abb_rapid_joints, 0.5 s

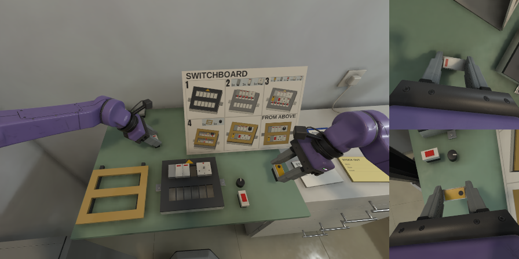R joints 140 102 47 132 81 100 -86, 351 -271 96, 1 50 -87, 100 0 1, 44. L joints 118 45 50 104 108 47 -42, 539 124 39, 18 -46 -87, -93 -36 0, 44. Torso joints 741. Base. Camera 128 -5 554, 65 -4 -76, -6 -100 0
T_ROB_R: MoveAbsJ [140.1,101.9,47.1,132.4,81.0,100.4,-85.9], vmax, fine, tool0;
T_ROB_R: g_MoveTo 43.7;
T_ROB_L: MoveAbsJ [117.6,45.2,50.1,103.7,108.3,46.6,-41.7], vmax, fine, tool0;
T_ROB_L: g_MoveTo 43.6;
Set_torso [741.2];
Set_base [0.0,0.0,0.0];

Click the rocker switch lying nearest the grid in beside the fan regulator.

T_ROB_R: MoveAbsJ [140.2,101.8,47.1,132.3,81.1,100.4,-85.9], vmax, fine, tool0;
T_ROB_R: g_MoveTo 33.8;
T_ROB_L: MoveAbsJ [126.2,44.1,54.0,110.6,110.6,53.6,-41.1], vmax, fine, tool0;
T_ROB_L: g_MoveTo 33.9;
